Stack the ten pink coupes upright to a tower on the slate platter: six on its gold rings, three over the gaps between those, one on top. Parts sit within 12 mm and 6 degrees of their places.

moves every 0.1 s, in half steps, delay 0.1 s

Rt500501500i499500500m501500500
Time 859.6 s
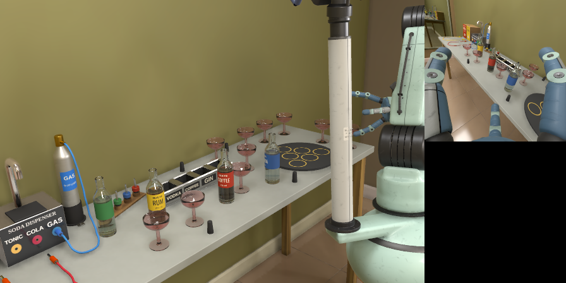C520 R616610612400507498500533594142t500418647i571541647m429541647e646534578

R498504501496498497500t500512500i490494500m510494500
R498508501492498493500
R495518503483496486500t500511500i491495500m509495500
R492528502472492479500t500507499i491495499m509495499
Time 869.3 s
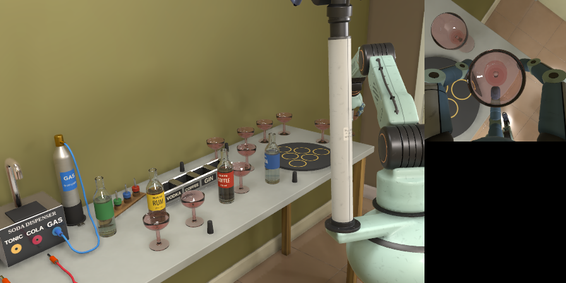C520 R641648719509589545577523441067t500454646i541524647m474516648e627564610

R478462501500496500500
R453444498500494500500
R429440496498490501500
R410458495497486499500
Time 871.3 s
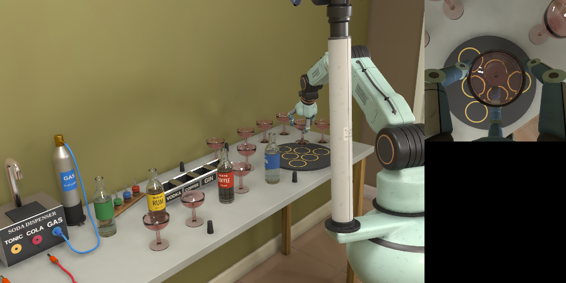C520 R589655715496589545592521466067t500454646i541524647m474516648e606565609

R501536502
R501536502
R501528502
R500520500
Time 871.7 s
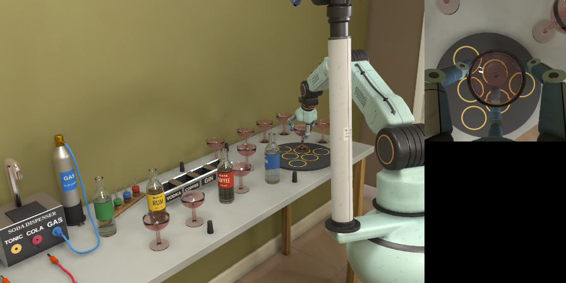C520 R589663716496590544592521466067t500454646i541524647m474516648e606569611

R500510500
hold
hold
Rt500490500i507504500m495503500
hold
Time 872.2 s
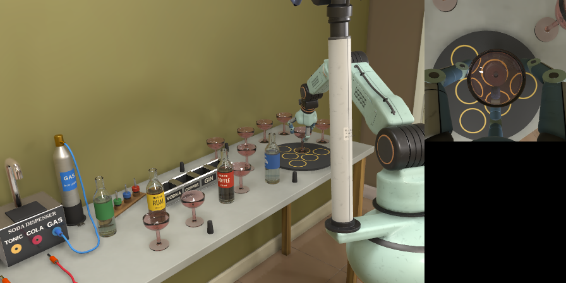C520 R589664716496589545592521466067t500454646i541524647m474516648e606570611

Rt500490500i507504500
R500502500t500490500i507504500m495502500
Rt500494500i505503499m496502499
Rt500497500m496502499
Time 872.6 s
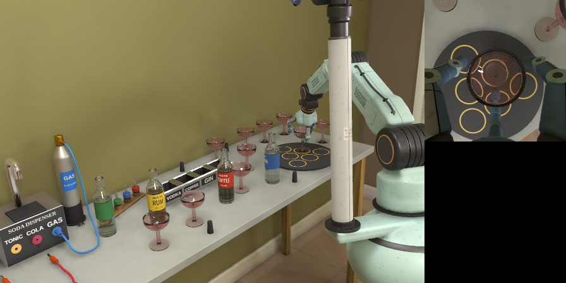C520 R589664716496589545592521466086t500441647i550529647m469519648e606570612

Ri501500499m496502499
hold
hold
R499488494
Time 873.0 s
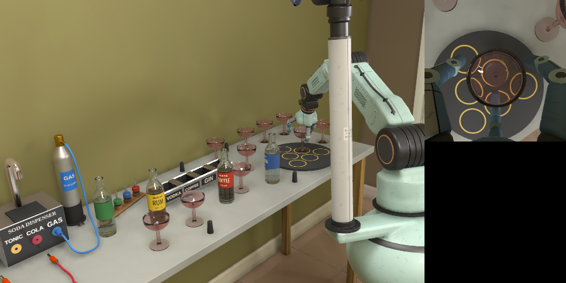C520 R589664716496589545592521466091t500440646i551530646m464521647e606570612

R500474488
R503450476
R501432465500498500500
R489418456500496500500
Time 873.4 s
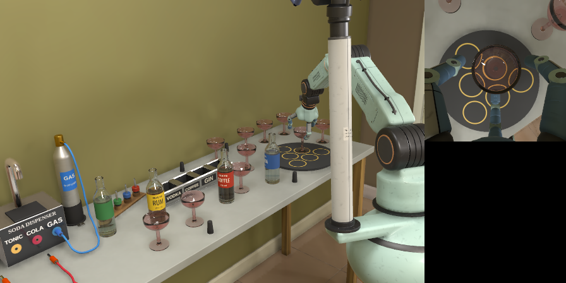C520 R590657712496589545592521466091t500440647i551530646m464521647e606564609

R472418449498492501500
R448424447498488501500
R429436446499484498500
R420448446499480498500
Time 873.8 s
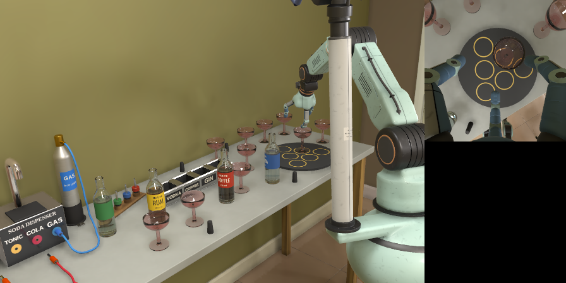C520 R582640701492589545594522473091t500440647i551530646m464521647e605549598

R413454446498478501500
R410464445498478501500
R410474445498478501500
R407480444498478501500
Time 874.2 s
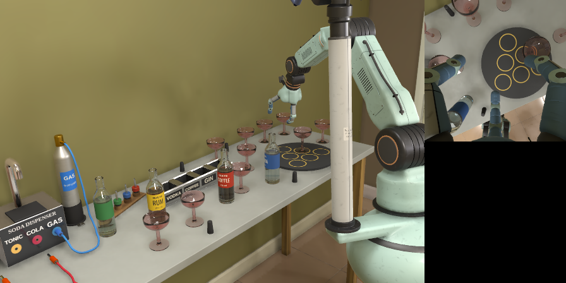C520 R560631687485589542597521490091t500440647i551530646m464521647e599540588

R405482441500476500500
R406486438500474500500
R409488439498476501500
R412492437498476501500
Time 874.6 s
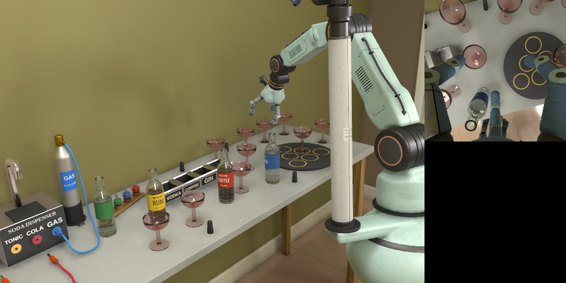C520 R540627674478589539598521507091t500440647i551530646m464521647e594536582

R412490432498476501500
R415490430498476501500
R418494427498474501500
R419496424501474502500
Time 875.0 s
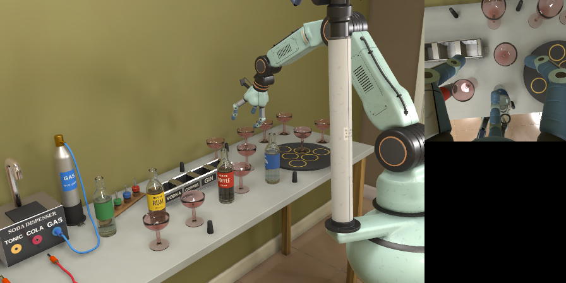C520 R524626661472590534595521523091t500440647i551530646m464521647e590535578

R420494421501476502500
R423496419498476501500
R427500417498474501500
R429502414498474501500
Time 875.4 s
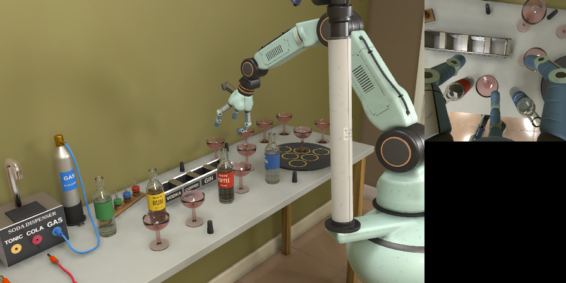C520 R505625641465589528588521542091t500440647i551530646m464521647e584533571

R432502410498476501500
R436506410498476501500
R438508409500474500500
R441510407500476500500
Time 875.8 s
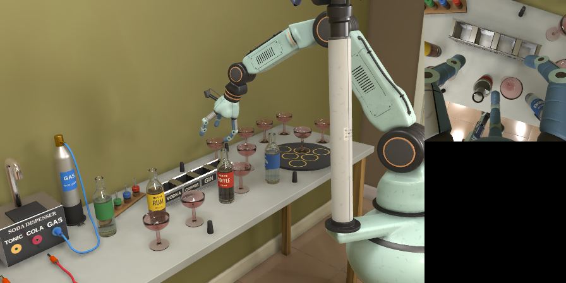C520 R490626622461590521579521558091t500440647i551530646m464521647e580533566

R445512405498476501500
R446514402498476501500
R449514405498476501500
R454516400498476501500
